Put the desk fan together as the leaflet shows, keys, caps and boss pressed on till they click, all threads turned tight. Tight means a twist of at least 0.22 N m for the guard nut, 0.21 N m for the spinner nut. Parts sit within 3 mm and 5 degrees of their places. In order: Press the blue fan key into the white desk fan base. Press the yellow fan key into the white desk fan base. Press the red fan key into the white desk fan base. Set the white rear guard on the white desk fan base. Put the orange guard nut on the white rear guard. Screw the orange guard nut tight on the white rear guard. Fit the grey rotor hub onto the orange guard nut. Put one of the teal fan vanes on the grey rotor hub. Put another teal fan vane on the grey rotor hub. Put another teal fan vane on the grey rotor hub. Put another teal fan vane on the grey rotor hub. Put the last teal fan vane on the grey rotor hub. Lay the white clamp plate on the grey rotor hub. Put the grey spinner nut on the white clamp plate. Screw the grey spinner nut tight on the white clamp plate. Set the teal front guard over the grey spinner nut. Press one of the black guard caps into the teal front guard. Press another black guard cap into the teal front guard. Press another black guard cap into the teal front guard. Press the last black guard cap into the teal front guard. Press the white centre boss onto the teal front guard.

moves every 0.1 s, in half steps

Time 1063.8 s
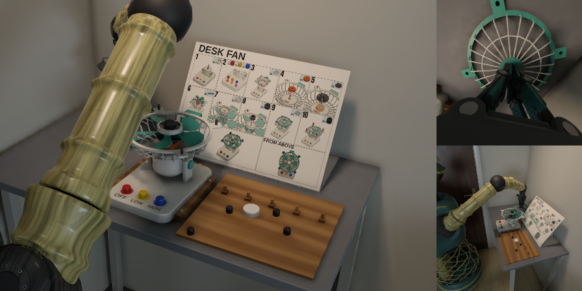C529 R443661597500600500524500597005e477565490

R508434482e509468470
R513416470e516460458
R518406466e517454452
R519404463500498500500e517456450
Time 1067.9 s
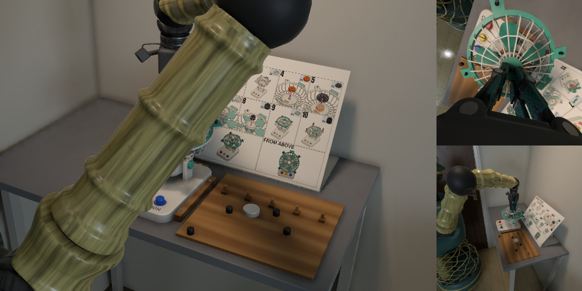C529 R481627526500600500519500598015e516539416

R499498498
R504484495
R513470491500500500529e506502481
R539474470e524510460
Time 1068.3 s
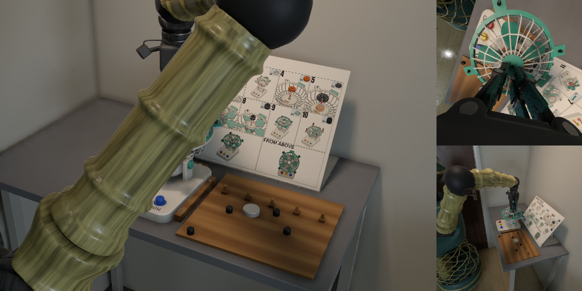C529 R482624525500600500519500598017e517539414

R566486449e539520438
R581490439e546528425
R581494436499498498500e544532425
R575502442e540534431
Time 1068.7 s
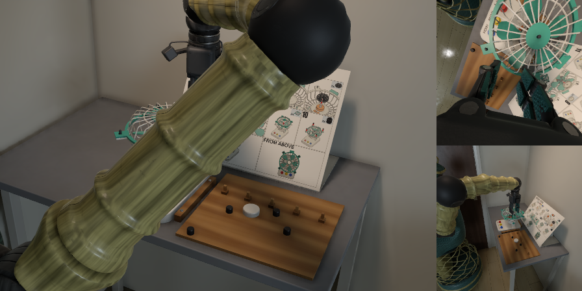C529 R496622515499600501519499598044e527545398

R571512446e549548440
R567528448e571578446
R569546447e586606449
R570560449e587622451
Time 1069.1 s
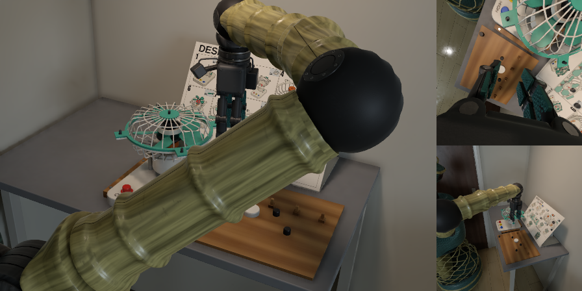C529 R514628502500600501518499598044e542562385

R566564449e579630453
R564566450e571638455
R564566450497498499500e564646454
R567568451e553652456
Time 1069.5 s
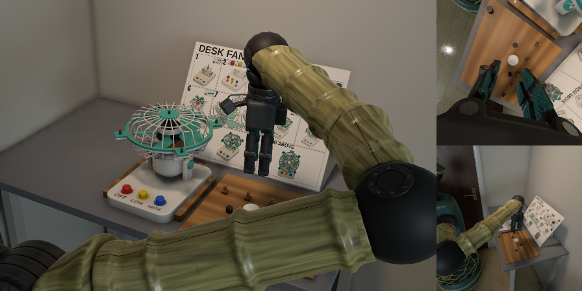C529 R526640493500600501518499598044e558592375

R566568449e543658457
R562566451499500498500e530656459
R561564454e519656467
R550558462
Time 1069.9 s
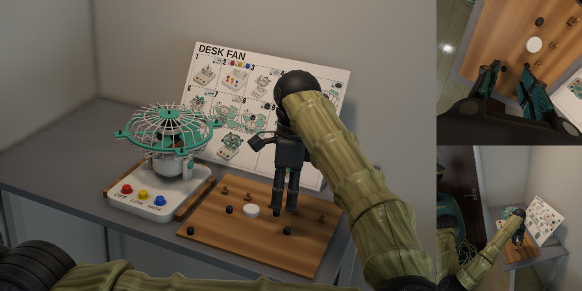C529 R541655482500600501517499599044e565627366

R532550474
R514528488
R503510496
hold
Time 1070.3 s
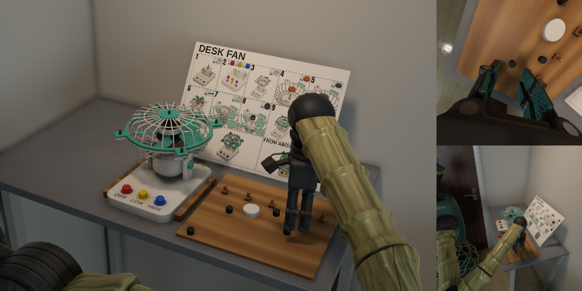C529 R548664477499600500517500598044e565639364

hold
R494498501
hold
R498500501
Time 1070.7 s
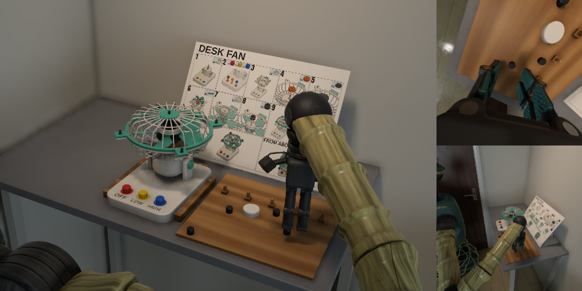C529 R547663478500600500517500598044e565638364

R500502500
hold
hold
hold
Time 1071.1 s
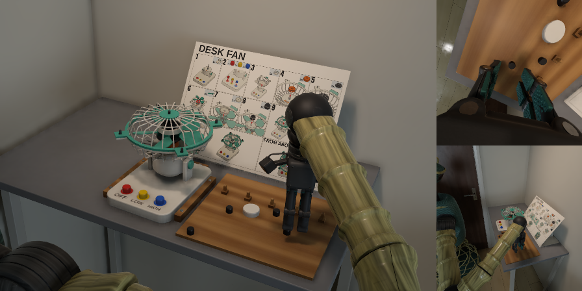C529 R547664478500600500517500598044e565639364

R496498500500498500484
R496508502
R499520503500500500500
R501526502
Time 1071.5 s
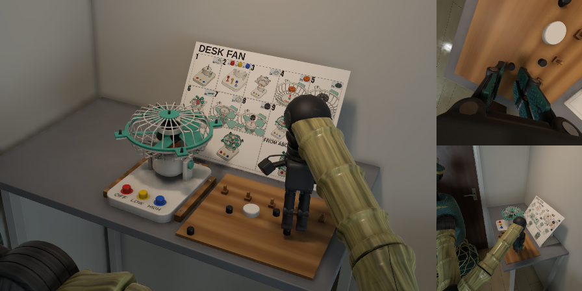C529 R547665478500600500517500599028e565640364

R501524502
R498520501
R497514499
R497508499
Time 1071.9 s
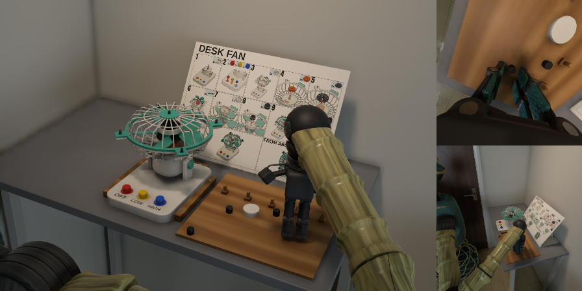C529 R547671478500600500517500599028e565642363

hold
hold
R498498501500500500479
hold
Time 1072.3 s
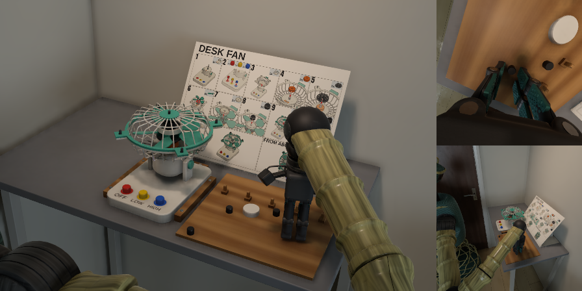C529 R547671478500600500517500599027e565643363

hold
hold
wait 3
R500498500
R502498499
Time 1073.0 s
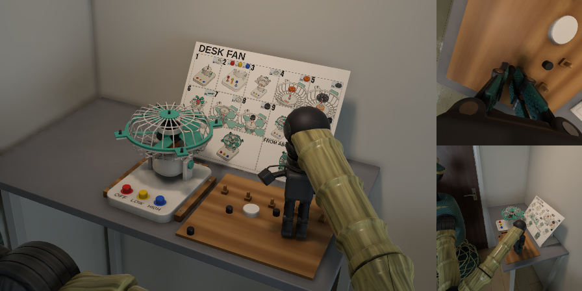C529 R547671478500600500517500599014e565643363

hold
hold
hold
R496480502
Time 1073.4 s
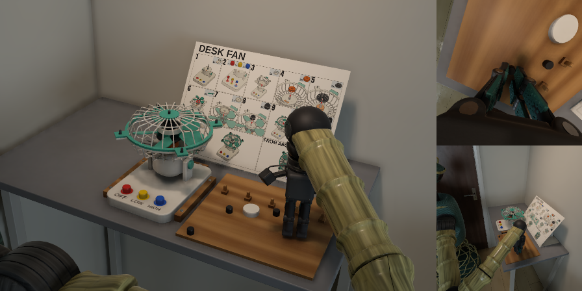C529 R547671478500600500517500599014e565643363

R495460507500498500500
R488440520500492500500e504436520
R476428536500488500500e504418537
R463428554500486500500e501404554
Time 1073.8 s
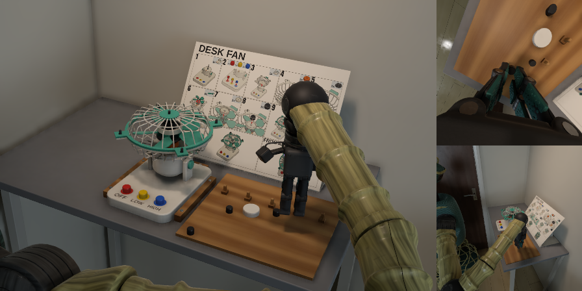C529 R544658483500600500511500599014e566631367

R454430567500482500500
R452436571500482500500
R454440570502484499500
R456442571503484501500
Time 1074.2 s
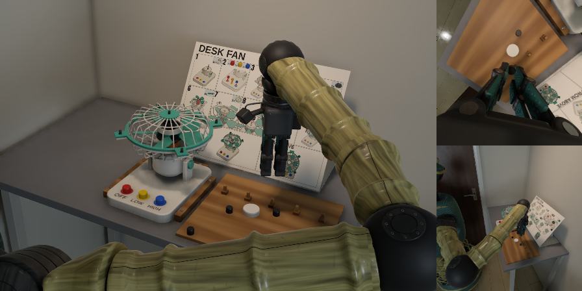C529 R534644498501600499498501600014e564607382

R458444570501484502500
R455446572501484502500
R451446574503484501500
R451446574502484499500
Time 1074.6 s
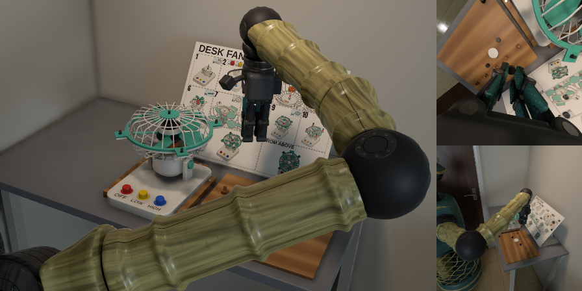C529 R523632514500600499485501599014e557588398

R454450575502484499500
R451458578503482501500
R451466578503484501500
R453480573500486500500
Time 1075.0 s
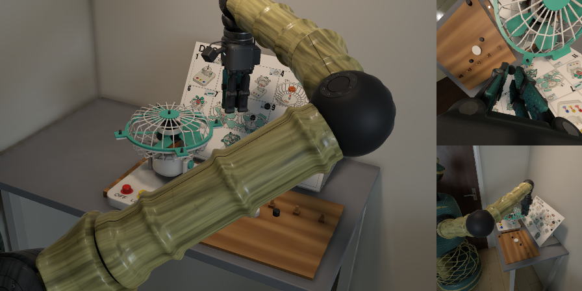C529 R513624531500600500473500596014e548575414

R459496563500486500500e473480564
R477516537e490500537
R494530510e505512509
R501524497
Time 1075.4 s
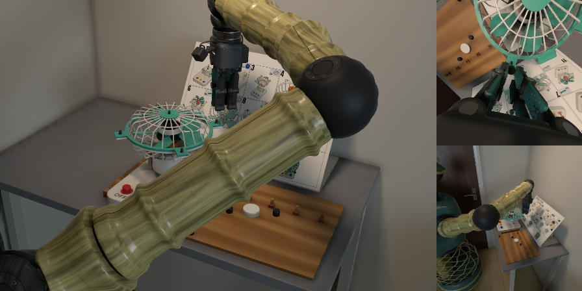C529 R508627537500600499469501595014e545573424

hold
hold
hold
hold
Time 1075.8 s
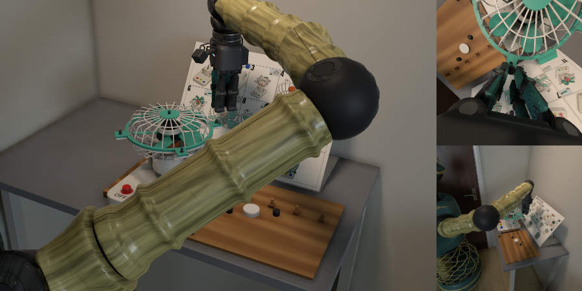C529 R508628537500600500469500595014e545574424

hold
R496514500
R493526499
R495528498
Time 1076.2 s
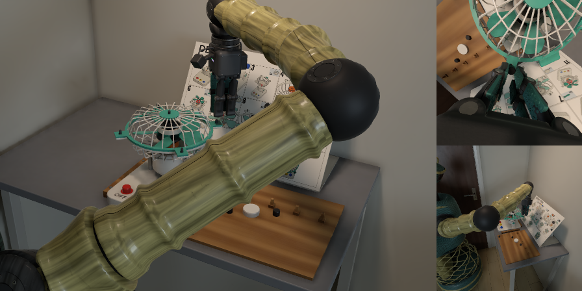C529 R508631537500600500469500595014e545574424

R497520499
R499516498
R499514498
R500516500
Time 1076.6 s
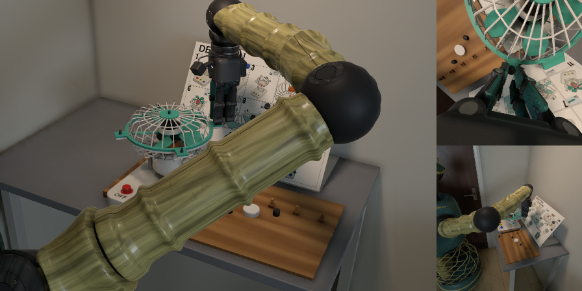C529 R507635537500600500469500595014e546575424

R500514500
R498514501
hold
R499504498
R499496498e502504499
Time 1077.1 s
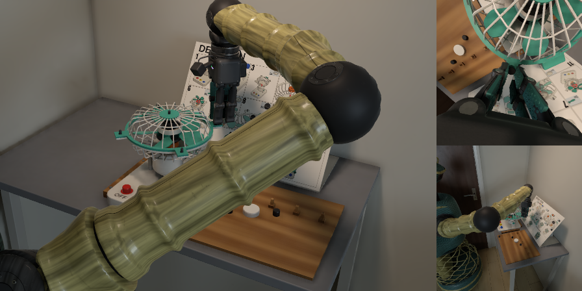C529 R507635537500600500469500595014e546575424

R499494498
hold
hold
R499494498500500500510
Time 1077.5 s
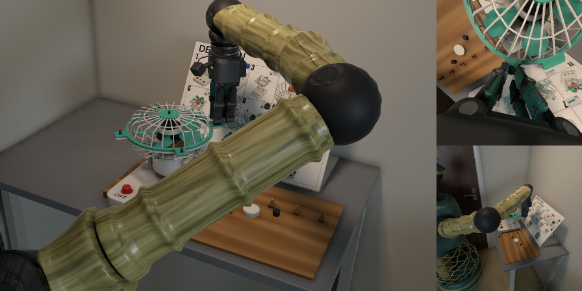C529 R507635537500600500469500595014e546576424

R499494498500500500509
hold
hold
R498490501
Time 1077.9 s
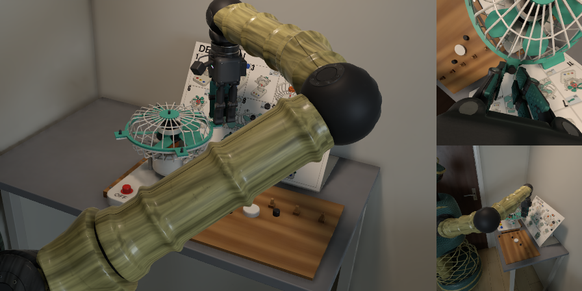C529 R507634537500600500469500595024e546576424

R498470501
R499454498500496500500
R500444491500492500500e497488490
R505452468500476500516e510502472
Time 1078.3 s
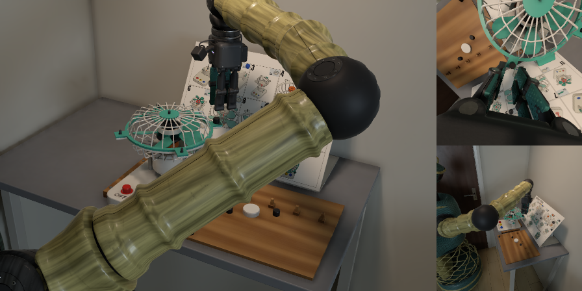C529 R508624535500600500464500593024e545573422

R513472434500448500500e527524445
R515492413500430500500e539544429
R516506407500424500500e542554425
R514524411497422499500e541562428
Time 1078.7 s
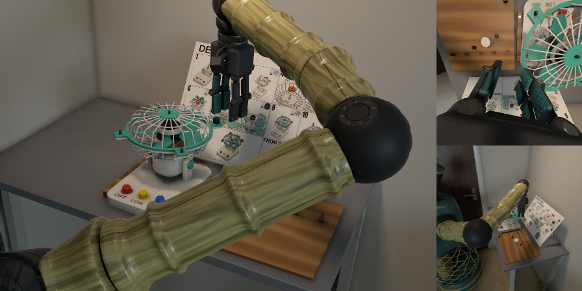C529 R511624517500600501422499563040e553582408

R508542414497422499500e538570432
R506556422498424501500e535572438
R504568432498430501500e531574447
R502572453497448499500
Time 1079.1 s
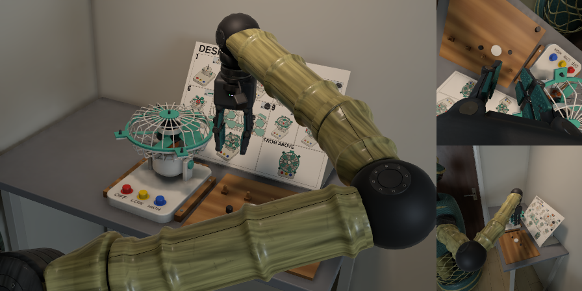C529 R513637501500600501401500514040e561597394

R500568479497472499500
R497562495
R497560499
R499558498
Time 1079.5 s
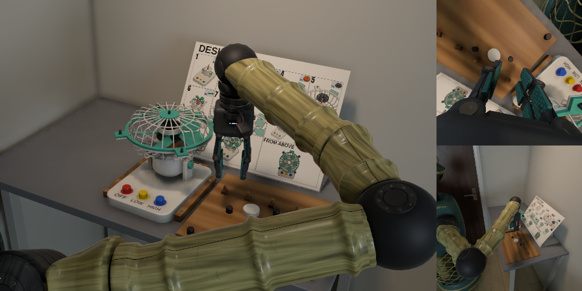C529 R513651500500600500400500507040e563604392

R499560498
R498556501
R500550500
R500536500
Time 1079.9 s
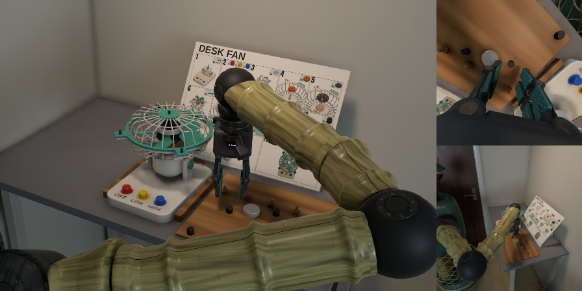C529 R513662500500600499400500507040e564607392

R497516499
R497502499e504512498
Re504512498
hold
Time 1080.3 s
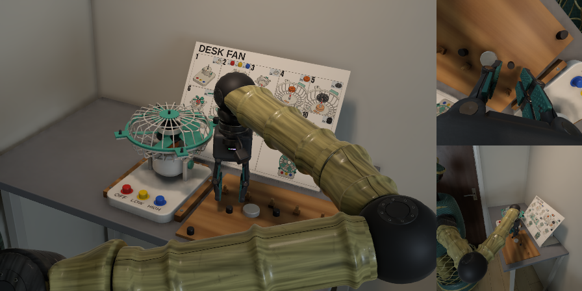C529 R513664500500600500400500507040e565610392

hold
R498510501500500500484
R499522503
R501528502
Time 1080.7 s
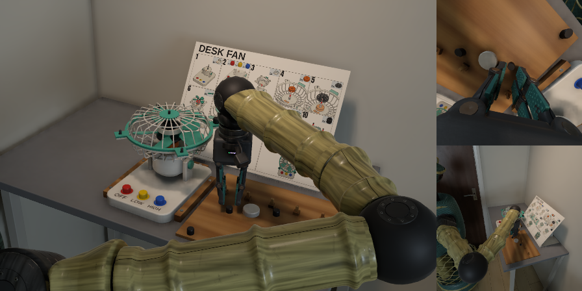C529 R513667500500600500400500507024e565610392

R500524500
R497520499
R497516499
hold
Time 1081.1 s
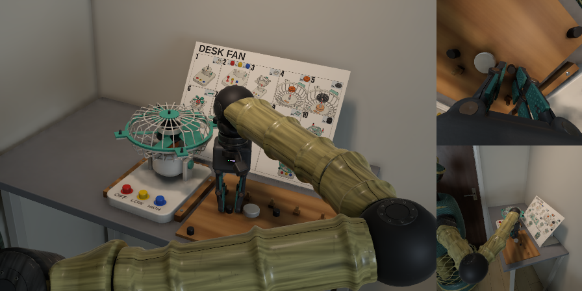C529 R513671500500600500400500507024e565611392

R500502500
R500500500500500500484
hold
hold
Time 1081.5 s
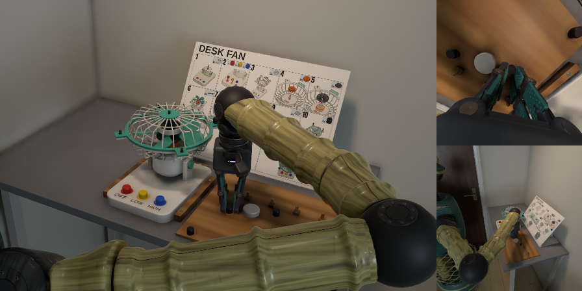C529 R513671500500600500400500507015e565611392

R498498501
hold
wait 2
R500476500
R500452500
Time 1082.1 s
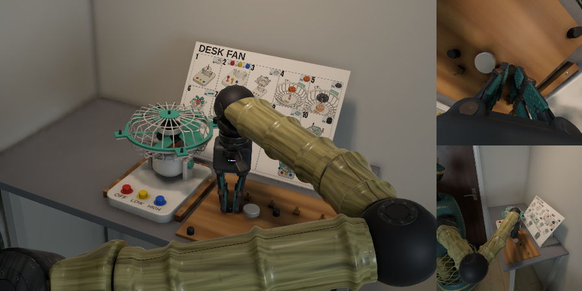C529 R514669500500600500400500507015e565611392

R497440499
R497438499
R498436501
R499436503
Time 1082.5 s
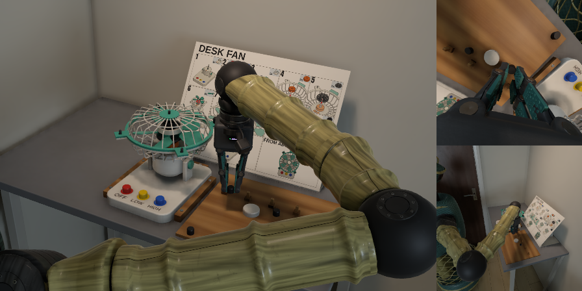C529 R513656500500600500400500507015e564606391

R498436501
R498436501e496484505
R496436502
R495434507500498500500
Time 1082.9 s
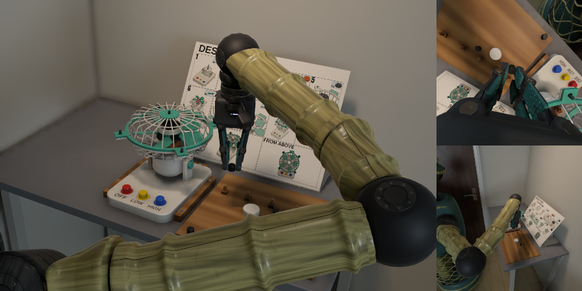C529 R513642500500600500400500507015e563602392

R480428526500492500500
R464426547500488500500
R452428562499486498500
R446436569500486500500e465434575
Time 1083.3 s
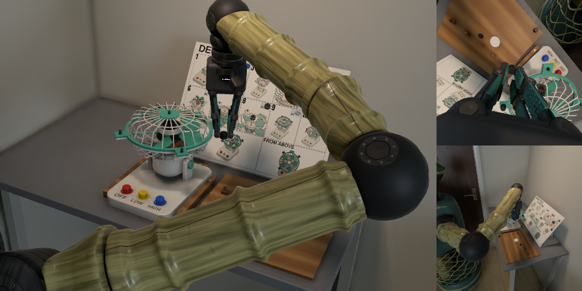C529 R507626509500600499400500499015e557588402

R440460575502486499500e464446581
R435484582503486501500e462454586
R433496586501486502500e459460588
R433500586501486502500e457466589
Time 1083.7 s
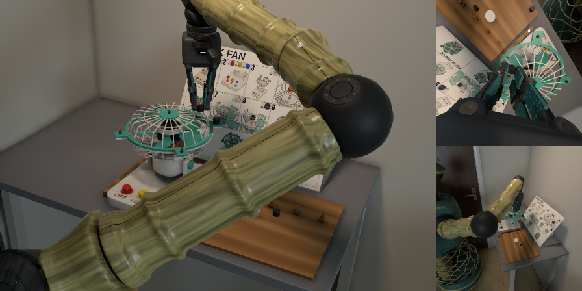C529 R493620526500600499401500488015e548577421

R433506586502486499500e455474590
R433506586502484499500e452478589
R433504586503484501500e451482587
R434506585503486501500e450486584
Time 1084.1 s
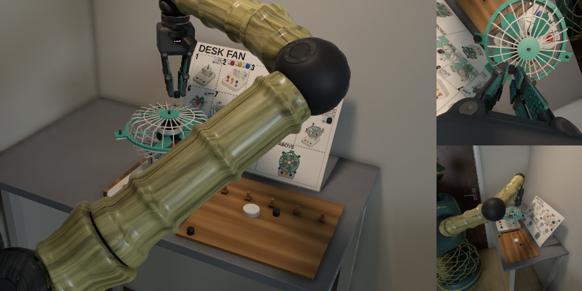C529 R478621545500600499403500477015e537572441

R439512580503486501500e450494581
R445518570502488499500e456502571
R468530542
R490540515503498501500
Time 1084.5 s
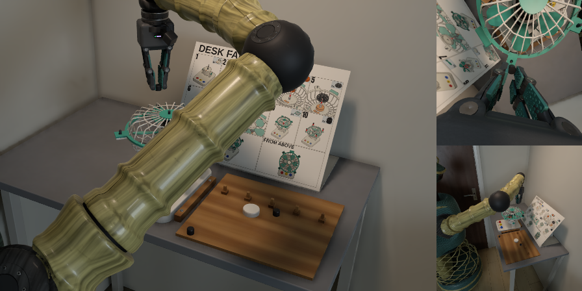C529 R467624558501600499405500469015e527571456

R502526499
R504510498
hold
hold
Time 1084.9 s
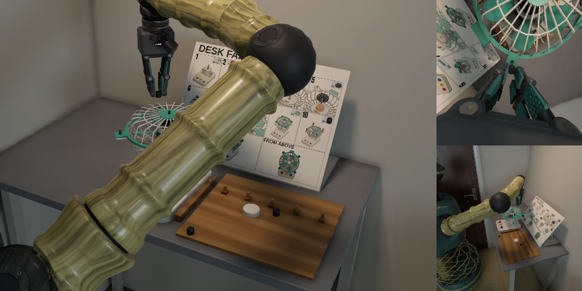C529 R466628559500600501405500469015e528572456

R502514495
R503526489
R502526492
R501518497
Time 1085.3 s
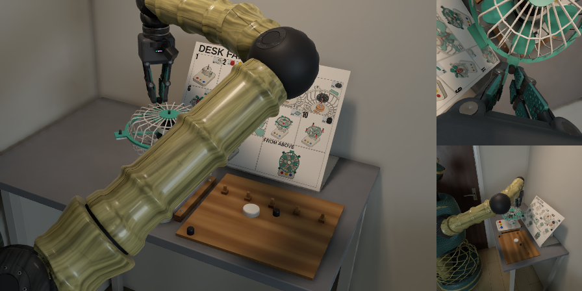C529 R467632558500600501405500469015e529573455

R497516499
R498516501
R500516500e505512504
R499514498
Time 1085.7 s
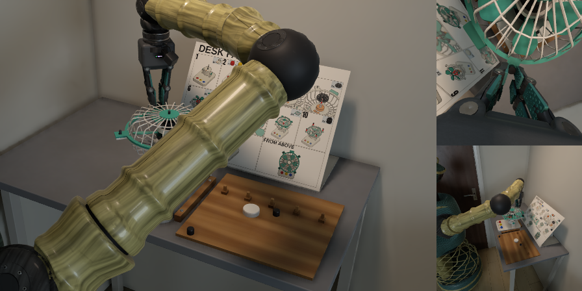C529 R467635558500600500405500469015e530575456

R499514498
R499512498
R499504498498500501500
R499496498
